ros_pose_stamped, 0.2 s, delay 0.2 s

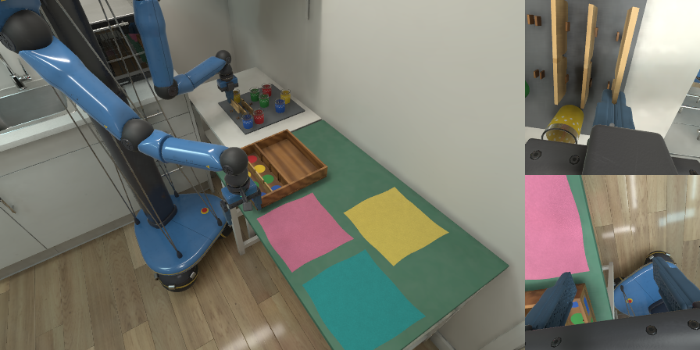R 636 -151 162, 0 0 -100, -50 -87 0, 94. L 149 482 89, 0 0 -100, -52 -85 -1, 4. Base. Camera 1019 -601 920, -39 58 -71, 87 49 -7
right_pose: {position: {x: 0.6357, y: -0.1511, z: 0.1617}, orientation: {x: 0.966, y: -0.258, z: -0.001, w: 0.001}}
right_gripper: {position: 0.0940}
left_pose: {position: {x: 0.1489, y: 0.4820, z: 0.0892}, orientation: {x: -0.962, y: 0.273, z: -0.002, w: 0.002}}
left_gripper: {position: 0.0037}
base: {forward: 0.0000, left: 0.0000, turn_left: 0.000}

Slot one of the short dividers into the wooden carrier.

right_pose: {position: {x: 0.6359, y: -0.1510, z: 0.1618}, orientation: {x: 0.966, y: -0.258, z: -0.001, w: 0.001}}
left_pose: {position: {x: 0.1635, y: 0.4782, z: 0.1342}, orientation: {x: -0.967, y: 0.256, z: -0.001, w: 0.002}}
left_gripper: {position: 0.0000}
base: {forward: 0.0000, left: 0.0001, turn_left: 0.000}
